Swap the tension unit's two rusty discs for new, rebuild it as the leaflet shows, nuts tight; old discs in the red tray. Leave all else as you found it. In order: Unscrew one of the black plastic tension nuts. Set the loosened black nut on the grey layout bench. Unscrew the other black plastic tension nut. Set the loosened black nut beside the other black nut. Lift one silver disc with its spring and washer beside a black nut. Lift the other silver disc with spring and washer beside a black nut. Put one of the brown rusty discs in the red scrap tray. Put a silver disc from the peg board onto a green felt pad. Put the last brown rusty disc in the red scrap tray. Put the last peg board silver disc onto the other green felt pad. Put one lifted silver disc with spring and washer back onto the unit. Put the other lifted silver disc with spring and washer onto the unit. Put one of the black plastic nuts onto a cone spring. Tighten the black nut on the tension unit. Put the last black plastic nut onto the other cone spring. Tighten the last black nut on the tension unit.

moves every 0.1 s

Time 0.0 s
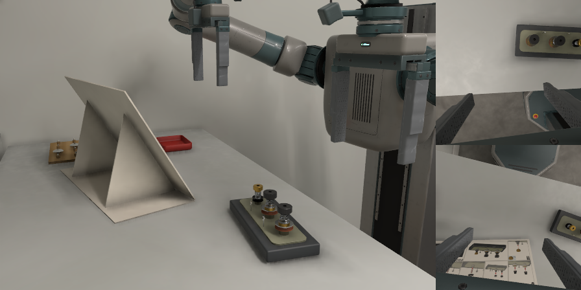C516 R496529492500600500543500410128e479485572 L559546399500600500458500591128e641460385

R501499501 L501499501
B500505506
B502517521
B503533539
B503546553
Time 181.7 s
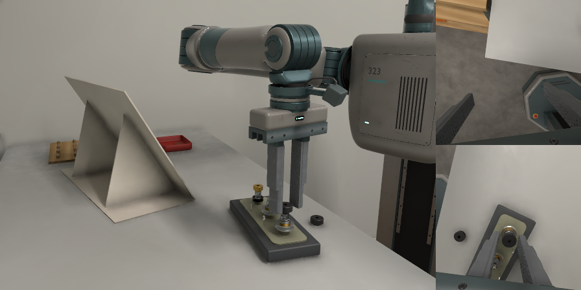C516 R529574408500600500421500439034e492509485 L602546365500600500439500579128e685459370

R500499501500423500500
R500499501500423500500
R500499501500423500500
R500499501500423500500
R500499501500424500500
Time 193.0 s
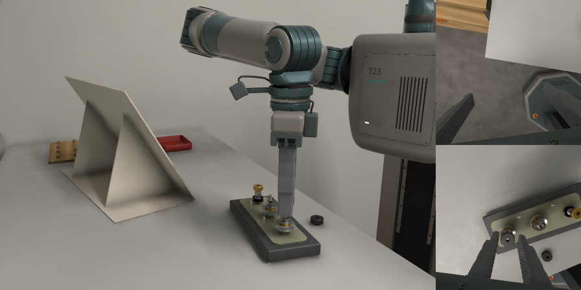C516 R529575408500600500514500599034e494500485 L602546365500600500439500579128e685459370

R500500501500424500500
R500499501500423500500
R500500502500423500500
R500499501500423500500
R500499501500423500500
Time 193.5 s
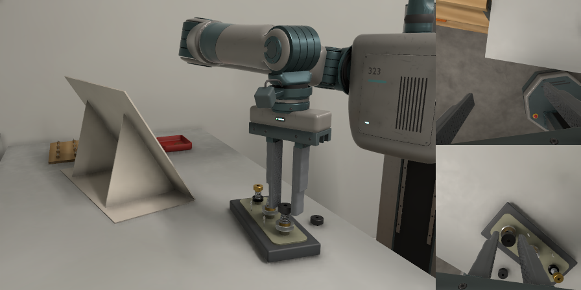C516 R529575408500600500420500560034e493505485 L602546365500600500439500579128e685459370

R500499501500423500500
R500499501500423500500
R500499502500423500500
R501499502500423500500
R501499501500423500500e500505499
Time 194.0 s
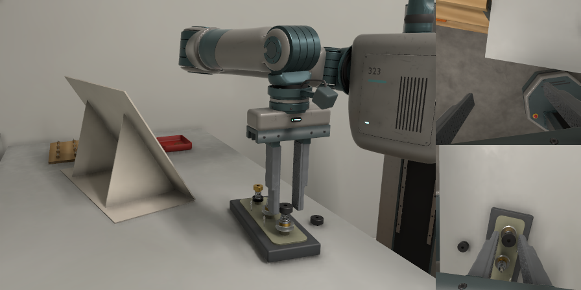C516 R529575408500600500409500459034e492510485 L602546365500600500439500579128e685459370

R500499501500424500500
R500499501500424500500
R500499501500424500500
R500499502500423500500
R500500502500423500500
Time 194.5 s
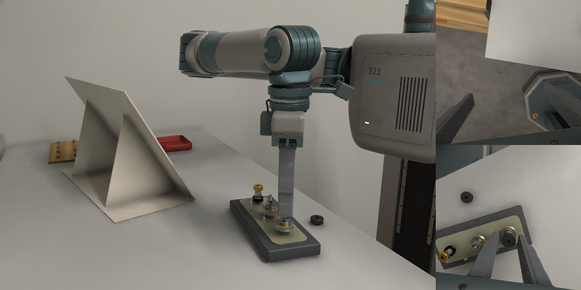C516 R529575408500600500491500400034e492512485 L602546365500600500439500579128e685459370

R500499502500423500500
R500499501500423500500
R501499501500423500500
R501500501500423500500
R501499501500423500500
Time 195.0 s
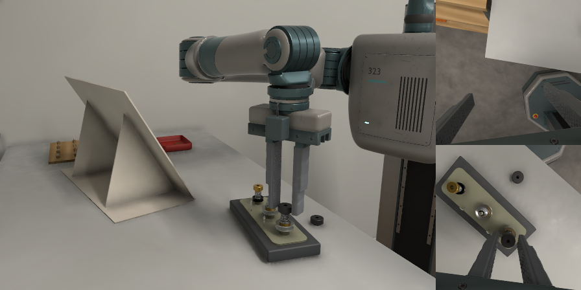C516 R529575408500600500583500444034e492515484 L602546365500600500439500579128e685459370

R500499501500426500500
R500499501500445500500
R500499501500471500466
R500499501500508501500
R501499502500540500500
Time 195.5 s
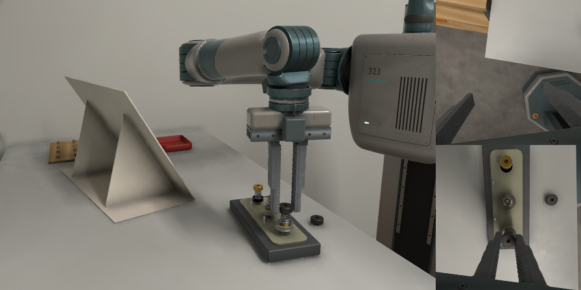C516 R529575408500600500600500506025e492516484 L602546365500600500439500579128e685459370

R501499502499562500500
R501499502499572500500e500493501
R501499502500575500500
R501499502500576500500
R501499502500576500500
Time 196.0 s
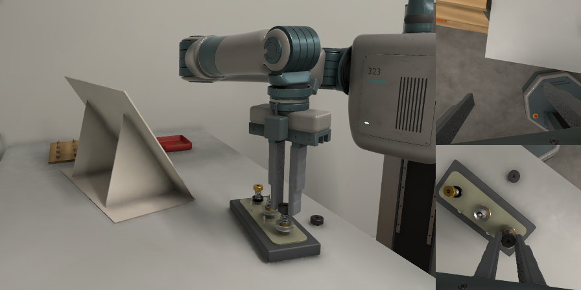C516 R529575408500600500564500423025e492514484 L602546365500600500439500579128e685459370

R501499502500576500500
R501499502500576500500
R501499502500576500500
R501499502500576500500
R501499502500576500500
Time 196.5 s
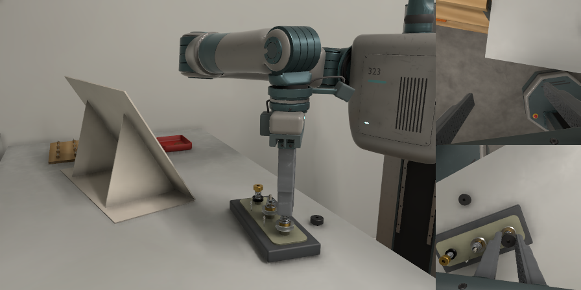C516 R529575408500600500465500406025e492512484 L602546365500600500439500579128e685459370

R501499502500576500500
R501499502500576500500e501491501
R501499502500576500500
R501499502500576500500
R501499502500576500500
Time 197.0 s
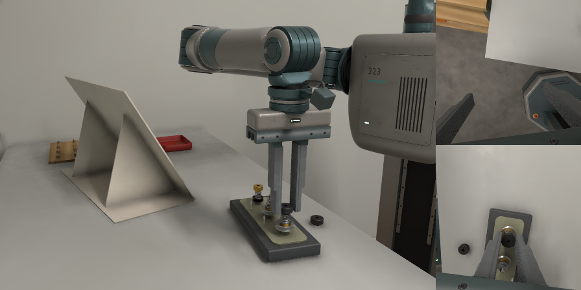C516 R529575408500600500401500484025e493508485 L602546365500600500439500579128e685459370

R501499502500573500500
R501499502500555500500
R501499502500532500500
hold
hold
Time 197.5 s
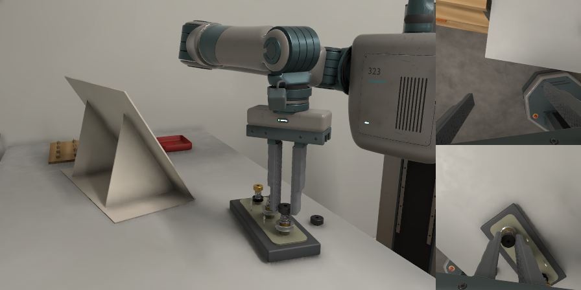C516 R529575408500600500414500551025e493506485 L602546365500600500439500579128e685459370

hold
hold
R501499502500510500500
R501499502500521500500
R501499502500530500500
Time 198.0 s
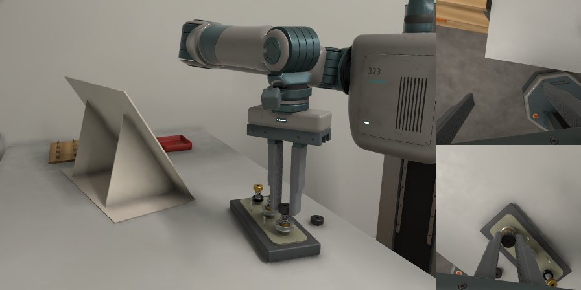C516 R529575408500600500422500562025e493506485 L602546365500600500439500579128e685459370

R501499502500534500500
R501499502500535500500
R501499502500535500500
R501499502500535500500
R501499502500535500500e502492500
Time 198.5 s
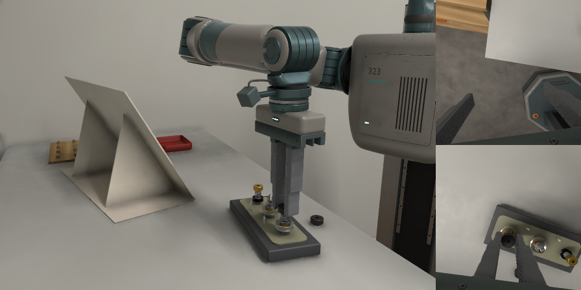C516 R529575408500600500460500592025e493504485 L602546365500600500439500579128e685459370

R501499502500535500500
R501499502500535500500
R501499502500535500500
R501499502500535500500
R501499502500535500500
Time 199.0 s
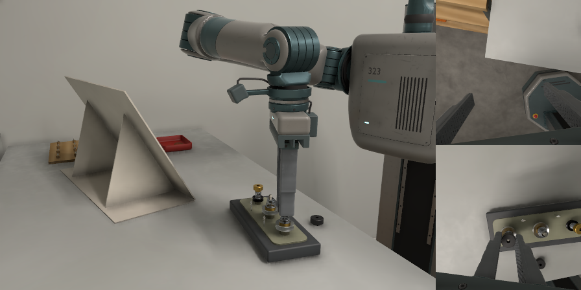C516 R529575408500600500507500600025e494501485 L602546365500600500439500579128e685459370

R501499502500535500500
R501499502500535500500
R501499502500534500500
R501499502500528500500
R501499502500521500500
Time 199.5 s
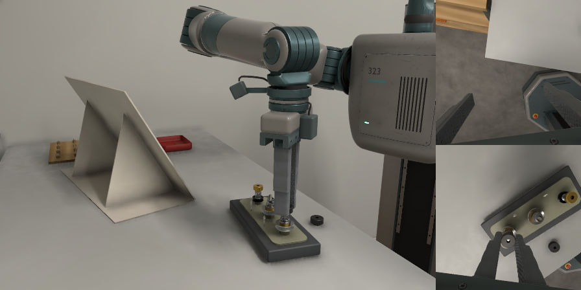C516 R529575408500600500550500587025e494499485 L602546365500600500439500579128e685459370

R500499501500498500500
hold
hold
hold
hold
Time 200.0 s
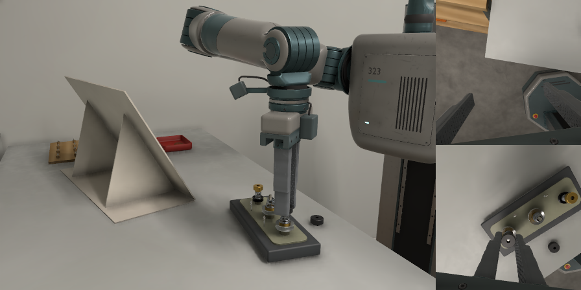C516 R529575408500600500546500589025e495499485 L602546365500600500439500579128e685459370

R500499501500499500516
hold
hold
hold
R501498502
R501492502
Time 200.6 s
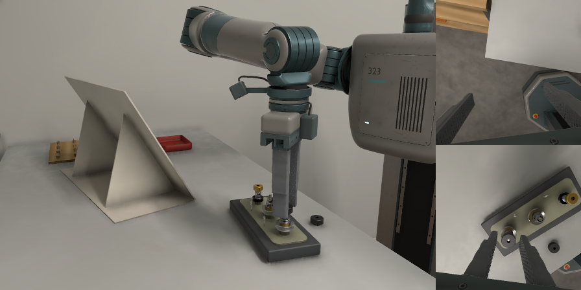C516 R529575408500600500546500589041e495499485 L602546365500600500439500579128e685459370

R501485503499498500495
R505480507499487500500
R511479515499473500500
R522486527500462500500
R531496537500457500500
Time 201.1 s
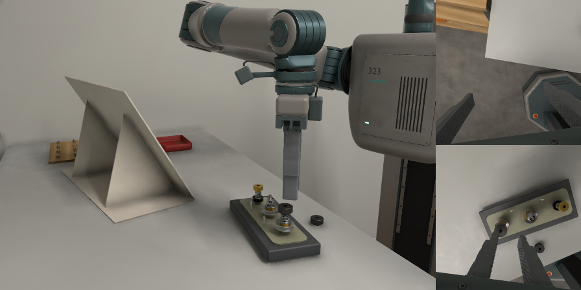C516 R533568413500600499519501598036e494496488 L602546365500600500439500579128e685459370

R537509544500456500500
R538519545500455500500
R534527540501455500500
R528532533501455500500
R520532523501455500500
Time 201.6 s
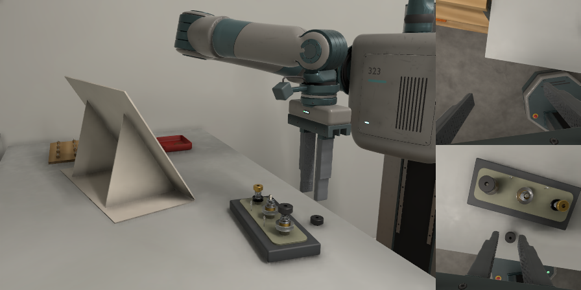C516 R546577428500600499458500591036e490501491 L602546365500600500439500579128e685459370

R512528515500457500500
R506519508500468500500
hold
hold
R500500501500498499500
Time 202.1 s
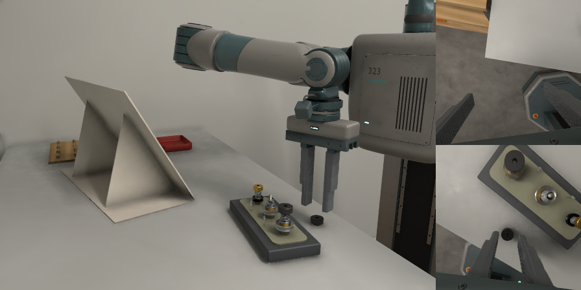C516 R549584431500600500429500571036e489507491 L602546365500600500439500579128e684459370

R500499501
hold
R500499501500500500500
R501501501
R501506501
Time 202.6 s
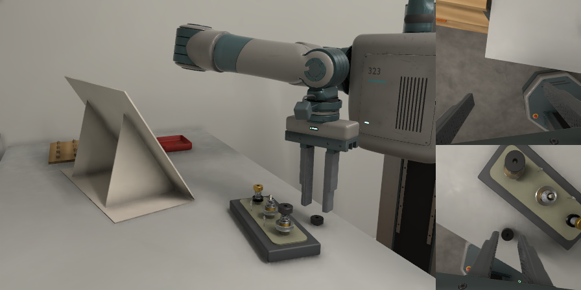C516 R548584431500600500429500571036e489508491 L602546365500600500439500579128e684459370

R501512501
R501518501
R500519501
R500515501
R500509501
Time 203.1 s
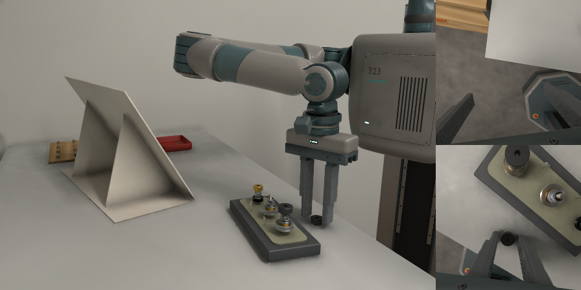C516 R549590431500600500429500571036e489512490 L602546365500600500439500579128e684459370

hold
hold
R500500501
R500500501500501500464
hold
hold
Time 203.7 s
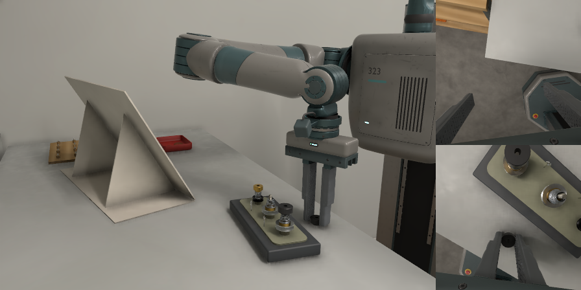C516 R549591430500600500430500571024e489513490 L602546365500600500439500579128e685459370

hold
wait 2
R500494502e501494500
R500489502500496500500
R500482501500477500500
R499477501500455500500
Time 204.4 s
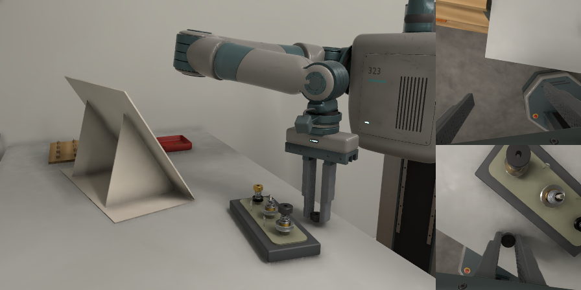C516 R549589431500600500426500567024e489510490 L602546365500600500439500579128e684459370

R495469500500438500500
R491463499500432500500
R484461497500432500500e496495509
R478462496500433500500e495498510
R471468494500435500500
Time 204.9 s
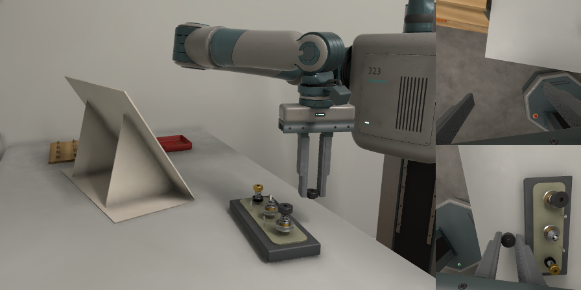C516 R544575429500600500401500485024e488507493 L602546365500600500439500579128e684459370

R466475493500437500500
R463483492500438500500
R463490492500437501500
R465496492499436501500
R471503494499433501500
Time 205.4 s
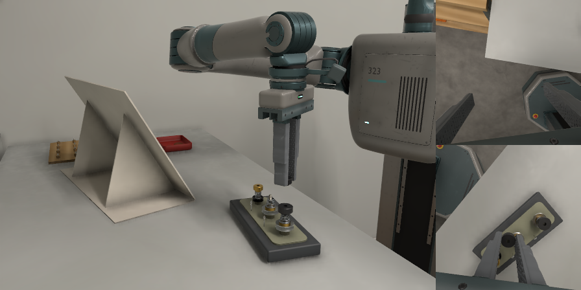C516 R530569426500600500448500414024e485510497 L602546365500600500439500579128e685459370

R478507496500433501500
R487507498500448500500
hold
hold
hold
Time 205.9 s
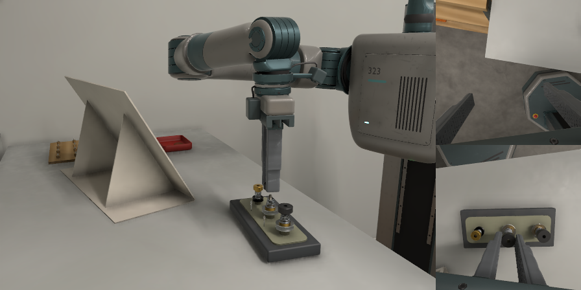C516 R525571424500600500509500400024e484514498 L602546365500600500439500579128e685459370

hold
hold
R500500502
R501502501
R501504501
R501505501
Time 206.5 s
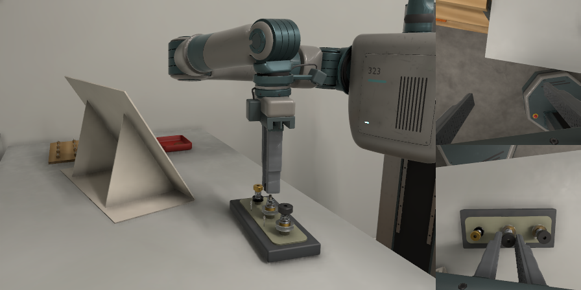C516 R525572424500600500510500400024e484515498 L602546365500600500439500579128e685459370

R501504501
R500503501
R500502501
R500502502
hold
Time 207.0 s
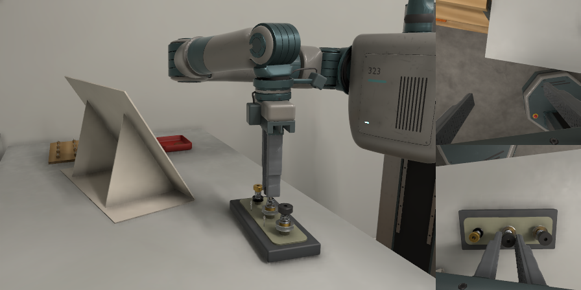C516 R525573424500600500510500400024e484516498 L602546365500600500439500579128e685459370

R500501502
R500501501
hold
hold
hold
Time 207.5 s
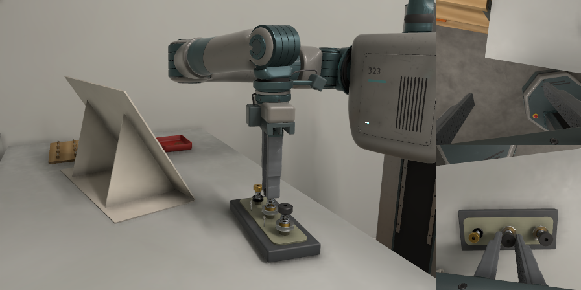C516 R525574424500600500510500400024e484516498 L602546365500600500439500579128e685459370

R501499501500523500500e501495499
R501500501500548500500
R501500501500568500500
R501500501500575500500
R501500502500577500500
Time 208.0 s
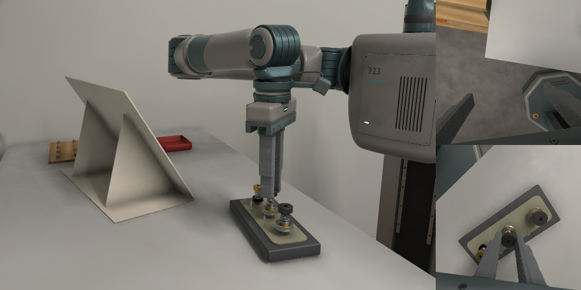C516 R525574424500600500442500418024e484514498 L602546365500600500439500579128e685459370

R501500502500578500500
R501500502500578500500
R501500502500578500500
R501500502500578500500e501490501
R501500502500578500500
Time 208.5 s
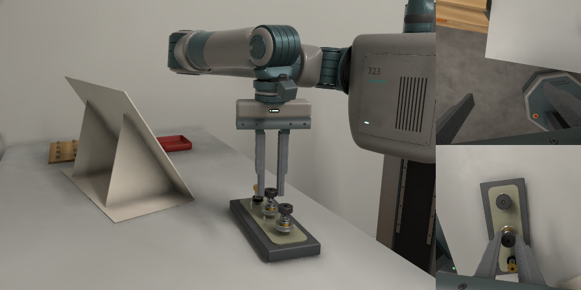C516 R525574424500600500401500512024e484511499 L602546365500600500439500579128e685459370

R501500502500578500500
R501500502500578500500
R501500502500578500500
R501500502500578500500
R501500502500578500500
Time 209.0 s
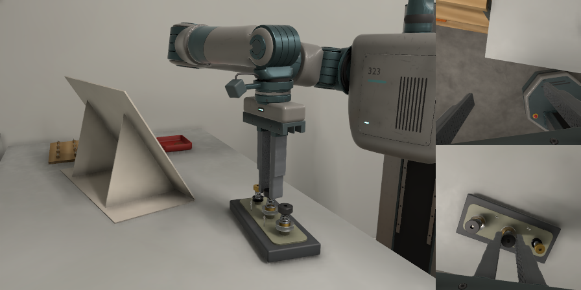C516 R525574424500600500465500593024e485507499 L602546365500600500439500579128e685459370

R501500502500578500500e503488499
R501500502500578500500
R501500501500574500500
R501500501500554500500
R501500501500531500500
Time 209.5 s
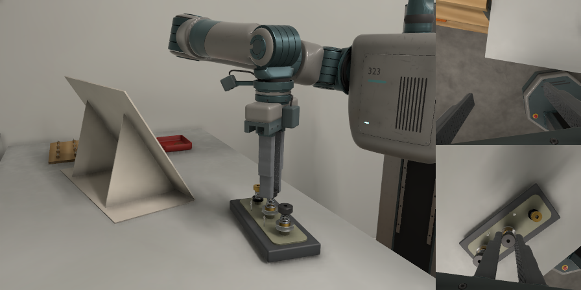C516 R525574424499600500556500583024e486502500 L602546365500600500439500579128e685459370

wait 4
R500499501
hold
hold
hold
R501499501500476500514e497513500
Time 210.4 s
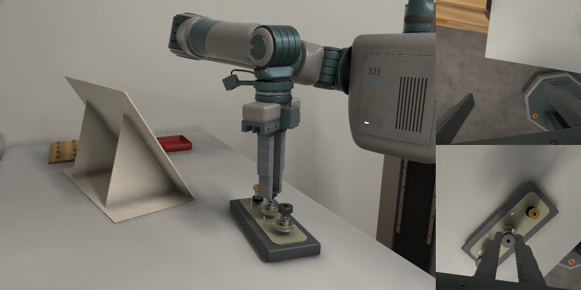C516 R525574424500600500561500579024e486501500 L602546365500600500439500579128e685459370

R501499501500452500510
R501500501500432500500
R501500502500425500500
R501499502500423500500
R501499501500422500500
